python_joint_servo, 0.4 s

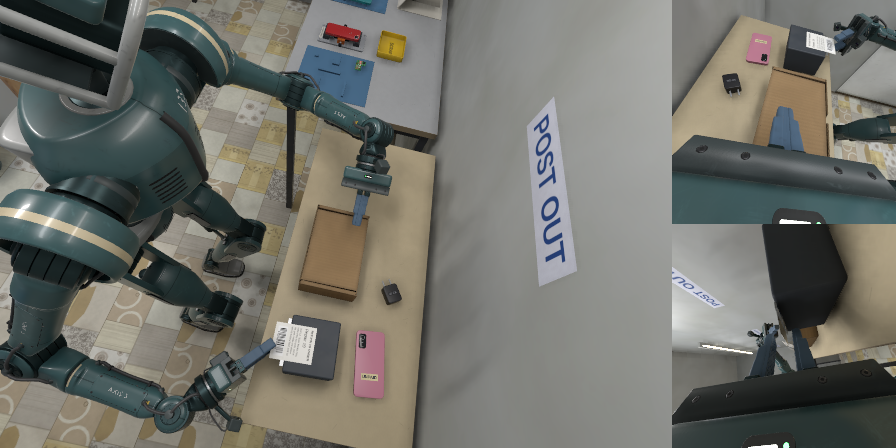R joints -30 26 21 113 -58 56 1, 364 -263 75, 66 75 0, 1 -1 -100, 24. L joints 44 32 -38 96 -87 74 -48, 488 51 135, 3 -82 -57, -100 -3 0, 0. Torso joints 361. Base. Camera 419 -342 862, 3 45 -89, 97 20 13
right.servo_j([-0.516, 0.457, 0.371, 1.979, -1.018, 0.977, 0.010])
right.gripper.move(0.024)
left.servo_j([0.774, 0.566, -0.671, 1.670, -1.522, 1.284, -0.837])
left.gripper.move(0.000)
torso.move(0.361)
base.move(0.000, 0.000, 0.000)

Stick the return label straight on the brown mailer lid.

right.servo_j([-0.493, 0.458, 0.336, 1.984, -1.042, 0.945, 0.025])
